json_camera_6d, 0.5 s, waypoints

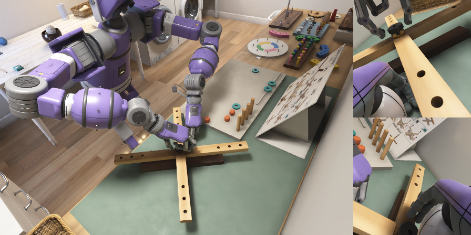R 11 106 789, 11 71 70, 99 -4 -12, 46, tips 15 16 124, 23 77 126, 6 77 125, -10 40 66. L 49 69 951, -7 72 69, -5 -70 72, 20, tips 15 -29 124, 23 -64 125, 6 -65 125, -10 -40 66. Base. Camera 736, -10 -71 -70
{"right": {"position": [0.011, 0.106, 0.789], "rotation": [0.051, -0.703, 0.710, 0.992, -0.044, -0.115], "gripper": 0.046, "thumb": [0.015, 0.016, 0.124], "index": [0.023, 0.077, 0.126], "middle": [0.006, 0.077, 0.125], "ring": [-0.010, 0.040, 0.066]}, "left": {"position": [0.049, 0.069, 0.951], "rotation": [-0.996, -0.018, -0.085, -0.048, -0.696, 0.716], "gripper": 0.020, "thumb": [0.015, -0.029, 0.124], "index": [0.023, -0.064, 0.125], "middle": [0.006, -0.065, 0.125], "ring": [-0.010, -0.040, 0.066]}, "base": [0.000, 0.000, 0.000]}

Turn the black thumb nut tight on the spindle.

{"right": {"position": [0.012, 0.107, 0.788], "rotation": [-0.605, -0.511, 0.610, 0.789, -0.489, 0.373], "gripper": 0.046, "thumb": [0.015, 0.016, 0.124], "index": [0.023, 0.077, 0.125], "middle": [0.006, 0.078, 0.125], "ring": [-0.010, 0.040, 0.066]}, "left": {"position": [0.049, 0.069, 0.951], "rotation": [-0.996, -0.018, -0.085, -0.048, -0.696, 0.716], "gripper": 0.020, "thumb": [0.015, -0.029, 0.124], "index": [0.023, -0.064, 0.125], "middle": [0.006, -0.064, 0.125], "ring": [-0.010, -0.040, 0.066]}, "base": [0.000, 0.000, 0.000]}
